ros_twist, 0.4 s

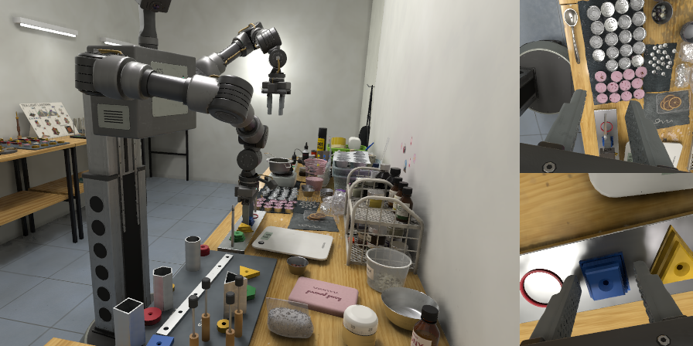R 423 -1 32, 0 0 -100, 12 -99 0, 53. L 400 351 370, 0 0 -100, 98 -18 0, 40. Base. Camera 803 -1037 461, -31 92 -24, 95 32 4

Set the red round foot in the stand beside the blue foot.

right_twist: {linear: {x: -0.001, y: -0.004, z: 0.083}, angular: {x: -0.01, y: -0.01, z: 0.02}}
right_gripper: {position: 0.053}
left_twist: {linear: {x: 0.000, y: 0.000, z: 0.000}, angular: {x: 0.00, y: 0.00, z: 0.00}}
left_gripper: {position: 0.040}
cmd_vel: {linear: {x: 0.000, y: 0.000}, angular: {z: 0.000}}
